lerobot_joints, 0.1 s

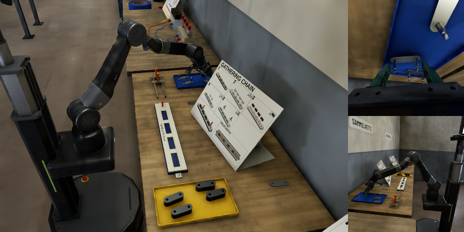R joints -29 49 59 -3 41 6, 740 293 33, 47 22 -86, -42 91 0, 72. Torso joints 346. Base. Camera 301 -1015 793, 14 78 -61, 98 -17 0
{"j1.pos": -28.9, "j2.pos": 49.4, "j3.pos": 59.0, "j4.pos": -3.1, "j5.pos": 40.7, "j6.pos": 5.8, "grip.pos": 65, "t1.pos": 346.0, "forward.pos": 0.0, "left.pos": 0.0, "turn_left.pos": 0.0}

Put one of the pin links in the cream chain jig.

{"j1.pos": -29.0, "j2.pos": 49.4, "j3.pos": 59.0, "j4.pos": -3.1, "j5.pos": 40.7, "j6.pos": 5.8, "grip.pos": 29, "t1.pos": 346.0, "forward.pos": 0.0, "left.pos": 0.0, "turn_left.pos": 0.0}
